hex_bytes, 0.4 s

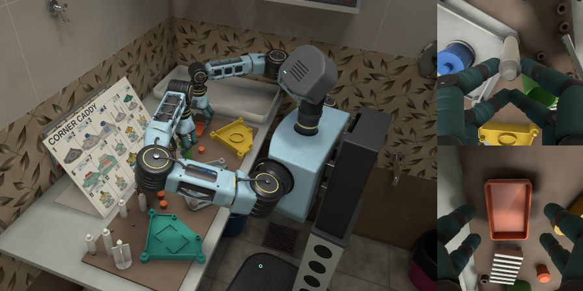R -52 842 1204, 0 100 0, 96 0 -29, 67, tips 19 -42 131, 19 42 131, -19 42 131, -19 -42 131. L -91 769 940, 2 100 -1, -75 2 66, 15, tips 19 15 130, 19 -16 131, -19 -5 128, -19 5 128. Base. Camera 904, 3 63 78, 100 -4 0

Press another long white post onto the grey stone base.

8008008008008008006418008008008008008008008008008008008008087F685A800800800FEA800800800800800800800800800800800800800800800
